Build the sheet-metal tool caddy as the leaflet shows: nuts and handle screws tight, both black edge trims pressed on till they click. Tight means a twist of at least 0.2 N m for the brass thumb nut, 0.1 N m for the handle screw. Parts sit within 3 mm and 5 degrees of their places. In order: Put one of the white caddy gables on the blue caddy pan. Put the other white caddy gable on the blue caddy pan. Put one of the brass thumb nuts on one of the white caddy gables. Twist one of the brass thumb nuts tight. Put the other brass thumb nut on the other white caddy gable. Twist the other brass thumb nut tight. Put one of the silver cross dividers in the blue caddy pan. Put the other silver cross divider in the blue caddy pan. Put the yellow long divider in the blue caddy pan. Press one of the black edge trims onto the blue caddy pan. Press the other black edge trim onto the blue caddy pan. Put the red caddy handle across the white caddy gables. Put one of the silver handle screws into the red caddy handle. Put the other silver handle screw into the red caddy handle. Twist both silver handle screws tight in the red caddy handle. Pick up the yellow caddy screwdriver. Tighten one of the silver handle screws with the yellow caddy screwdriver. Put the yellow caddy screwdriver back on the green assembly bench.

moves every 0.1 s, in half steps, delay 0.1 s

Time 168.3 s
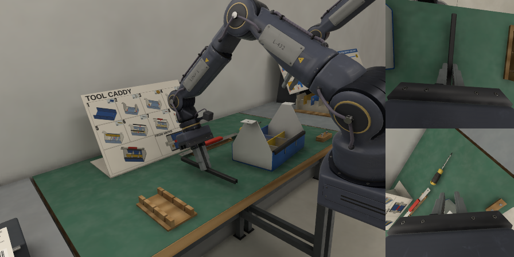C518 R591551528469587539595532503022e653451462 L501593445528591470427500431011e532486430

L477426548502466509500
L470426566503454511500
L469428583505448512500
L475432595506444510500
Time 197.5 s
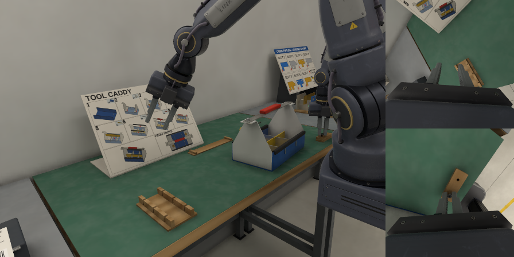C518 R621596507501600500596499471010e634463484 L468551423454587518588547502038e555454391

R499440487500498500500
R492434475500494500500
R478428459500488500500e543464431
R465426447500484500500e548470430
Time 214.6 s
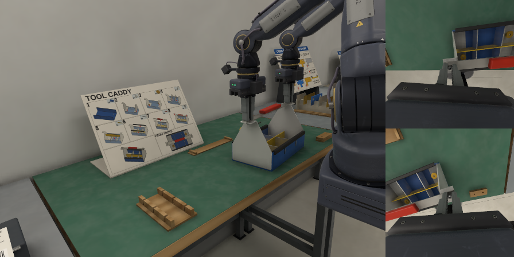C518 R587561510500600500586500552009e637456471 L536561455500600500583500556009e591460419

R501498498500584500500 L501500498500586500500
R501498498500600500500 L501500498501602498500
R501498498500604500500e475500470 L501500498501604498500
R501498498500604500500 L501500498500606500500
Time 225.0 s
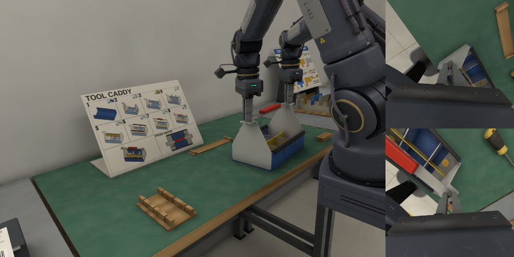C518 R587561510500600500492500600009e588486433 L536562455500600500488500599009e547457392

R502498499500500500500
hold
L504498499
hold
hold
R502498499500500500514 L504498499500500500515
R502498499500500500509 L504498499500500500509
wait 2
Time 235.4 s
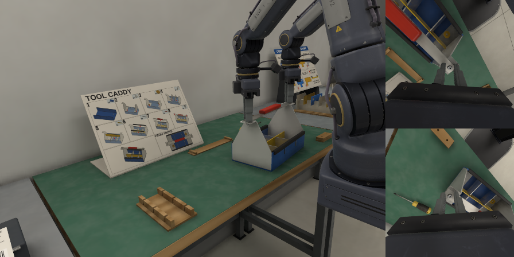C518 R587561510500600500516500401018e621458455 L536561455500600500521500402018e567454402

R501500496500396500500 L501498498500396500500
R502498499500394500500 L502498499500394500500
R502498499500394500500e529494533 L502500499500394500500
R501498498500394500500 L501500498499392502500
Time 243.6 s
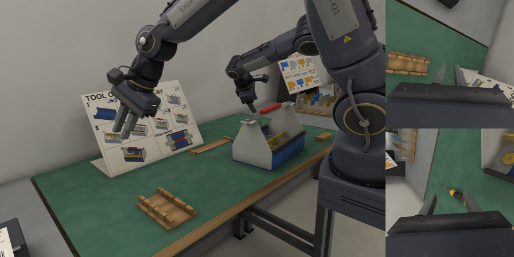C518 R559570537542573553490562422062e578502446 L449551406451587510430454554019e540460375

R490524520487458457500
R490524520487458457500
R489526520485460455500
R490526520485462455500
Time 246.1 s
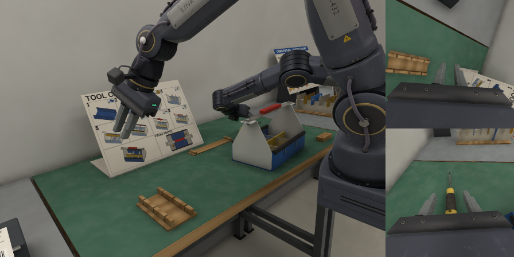C518 R552585548554550568579500438062e574524459 L449551406451587510430454554019e540459375

R507538504
R507542506
R508536508
R510532511e499532510
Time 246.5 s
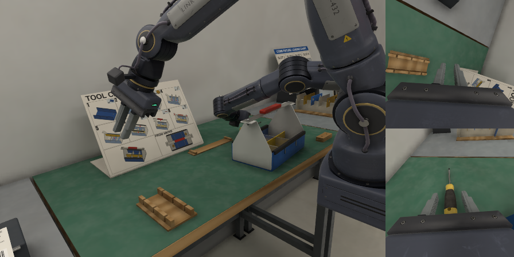C518 R553593549554550568579500438054e574530462 L449551406451587510430454554019e540459375

R511530511
R513528512
R511526511
R507516506
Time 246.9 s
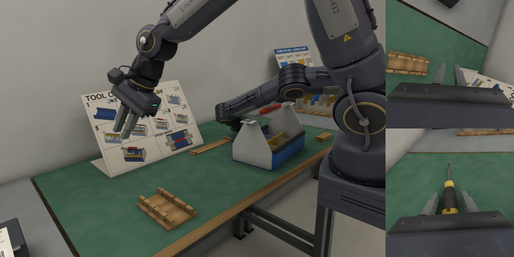C518 R555600552554550568579500438054e574535464 L449551406451587510430454554019e540459375

R504504501
hold
R504500499500500500460
R502498499500500500460
R502498499500500500460
hold
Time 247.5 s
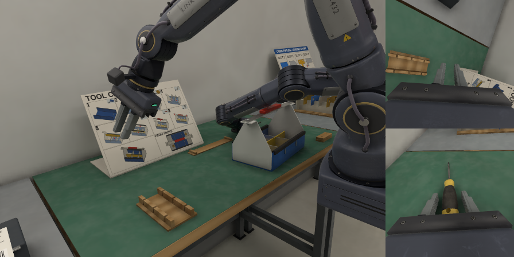C518 R555600552554550568579500438053e574536464 L449551406451587510430454554019e540459375

R504500499500500500460
R504500499500500500467
hold
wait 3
R502474499
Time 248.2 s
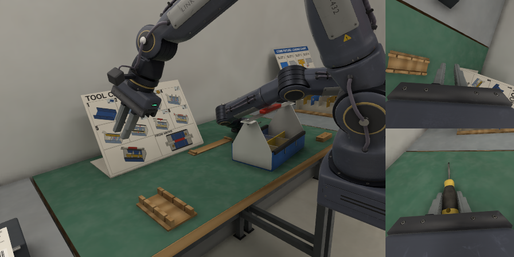C518 R555600552554550568579500438033e574536464 L449551406451587510430454554019e540459375

R504448499
R505426495498500501500
R511422490489500501500
R518414478470496504500
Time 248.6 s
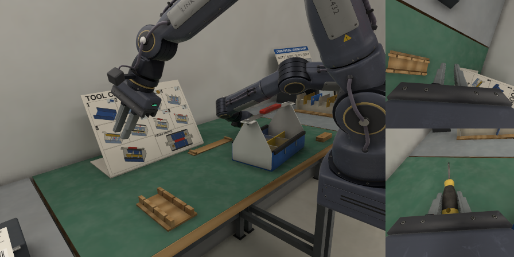C518 R555589551553552567579499438033e574523461 L449551406451587510430454554019e540459375

R530408465452492508500
R540402453443490512500e556348509
R543400447441488513500
R546400444438486514500
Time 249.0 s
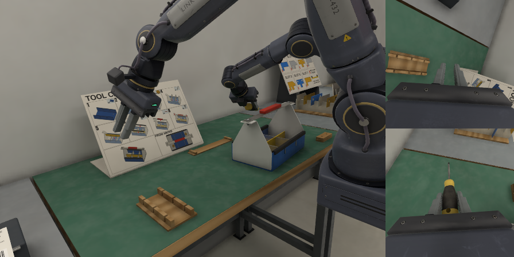C518 R561569543544576547583484447033e586490462 L449551406451587510430454554019e540459375

R549402441438484516500
R550404439441484519500
R550400437440484521500e603422532
R553400435442482524500e600440529
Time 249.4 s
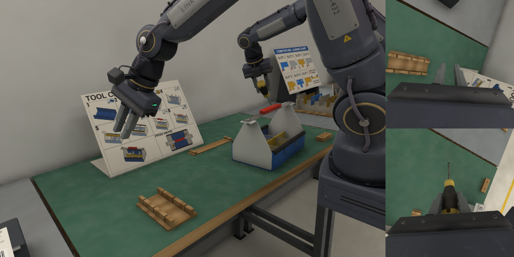C518 R571548530527595513592478467033e610468468 L449551406451587510430454554019e540459375

R553400435444480524500e598452528
R553400435445482527500e592464527
R550400437447482529500e584474525
R544422445453484527500e565484520
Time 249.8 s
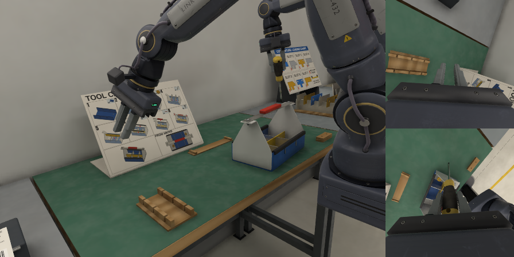C518 R581526515508597475599489488033e631458472 L449551406451587510430454554019e540460375

R534452459463488521500
R517496474478494511500
R508528486
R502526492
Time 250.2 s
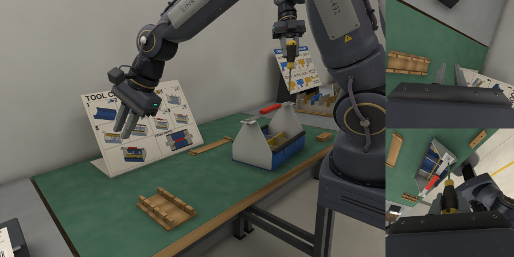C518 R587520508498589455600501497033e638457474 L449551406451587510430454554019e540460375

hold
hold
R504498501
hold
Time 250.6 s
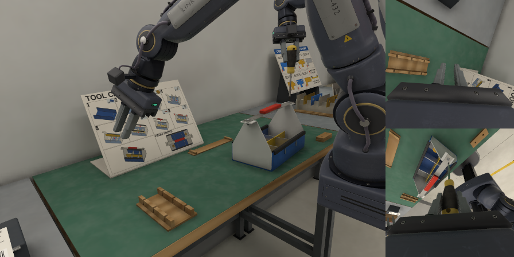C518 R587522507498589455600500497033e638457474 L449551406451587510430454554019e540460375

hold
hold
R501502504502502501500
R502506509
R502508507
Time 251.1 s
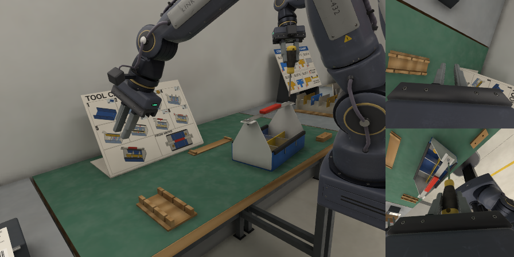C518 R587523508498590456600500496033e637457474 L449551406451587510430454554019e540460375

R501508502
R502508499
R502508499
hold
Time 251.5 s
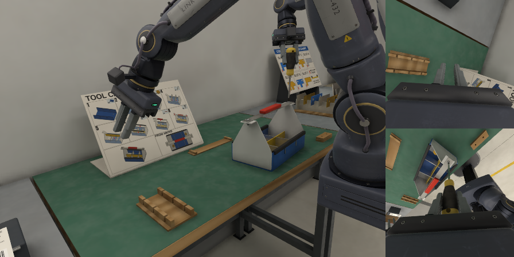C518 R587524508498590456600500496033e637457475 L449551406451587510430454554019e540459375

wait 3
R502506499
R502504499
hold
hold
R502504499499514502500
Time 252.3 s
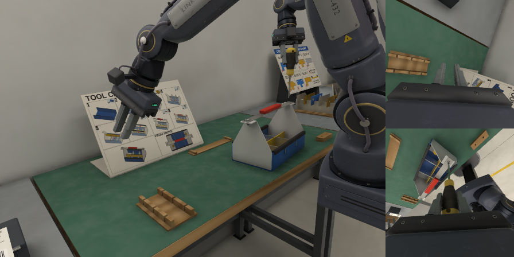C518 R587524509498590456600500496033e637458475 L449551406451587510430454554019e540460375

R502504499499528502500
R502504499500534500500
R501504498500534500500
R501504498500532500500
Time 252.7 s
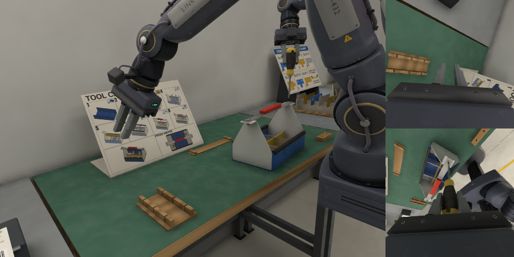C518 R587524509489590457597501477033e641456473 L449551406451587510430454554019e540460375

R501504498500532500500
R502504499500532500500e516492486
R502504501500534500500
R500504500500534500500
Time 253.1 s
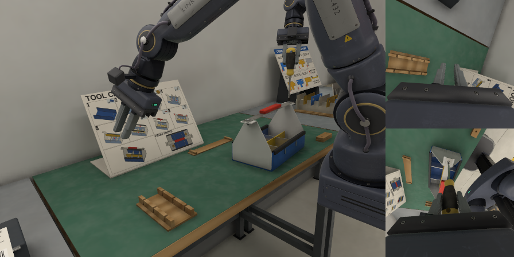C518 R586524509479590461589501454033e645454470 L449551406451587510430454554019e540460375

R502504499500534500500
R502504499500534500500
R502504501500532500500
R502504501500532500500
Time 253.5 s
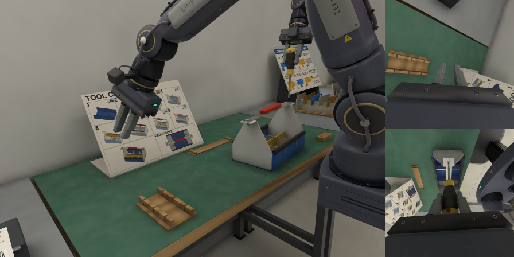C518 R586524509470590468574501433033e651453468 L449551406451587510430454554019e540460375

R502504501500532500500
R502504499500520500500
hold
hold
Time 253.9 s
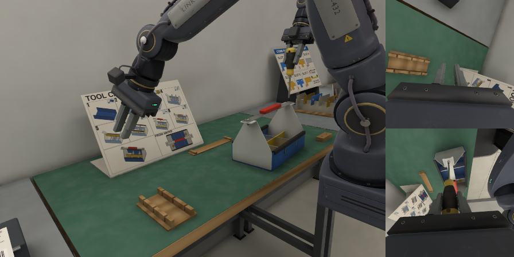C518 R586524509465590473562501421033e655452466 L449551406451587510430454554019e540460375

R502504499500514500500
R502504499500526500500
R502504499500530500500
R502504501500532500500e522498487
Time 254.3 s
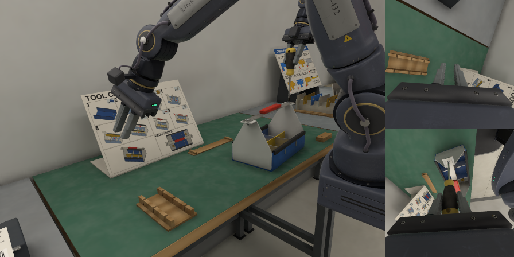C518 R586524509462590478551501414033e659452464 L449551406451587510430454554019e540460375

R502504501500532500500
R502504501500532500500
R502504499500532500500
R502504499500530500500
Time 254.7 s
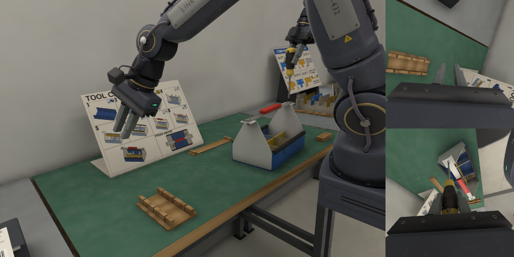C518 R586524509458590488529501404033e665452462 L449551406451587510430454554019e540460375

R502502501500530500500
R504502501499530502500
R504502499499518502500
R502502499500506500500
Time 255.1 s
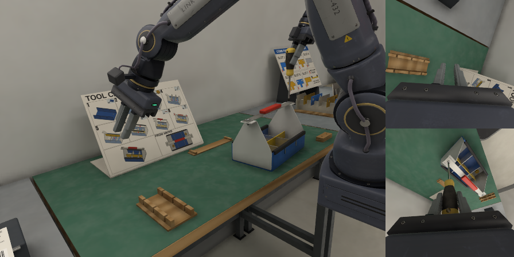C518 R586525509456590497508501400033e670452462 L449551406451587510430454554019e540460375

hold
hold
R502502499502516501500
R504502499500532500500
